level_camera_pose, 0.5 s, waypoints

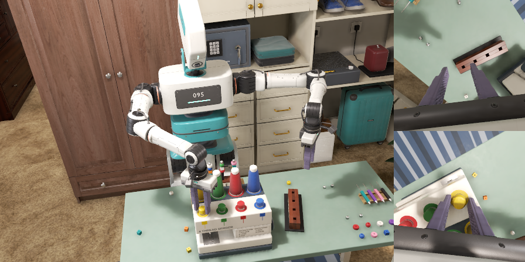R -72 1045 1084, 0 100 0, -87 0 49, 38. L 391 1038 1314, 0 100 0, -49 0 -87, 50. Base. Camera 1270, -5 54 84, 100 9 0
R482761521500600500413500549038 L598760579500600500451500413050 B500500500

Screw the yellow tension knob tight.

R482761521500600500419500559020 L598760578500600499451499413050
